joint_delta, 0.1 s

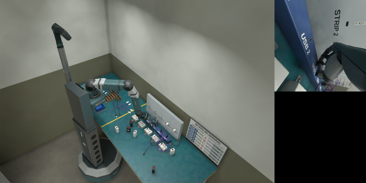R joints 53 79 91 -48 -54, 422 -505 39, -9 -69 -72, 97 -21 8, 3, tips 14 34 106, 18 60 110, 6 45 62. Torso joints 819. Base. Camera -666 -1264 1617, 55 52 -65, 69 -72 1

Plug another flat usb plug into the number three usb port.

R501509492506497497t507525482i506472478m500500500 T499 B500500500
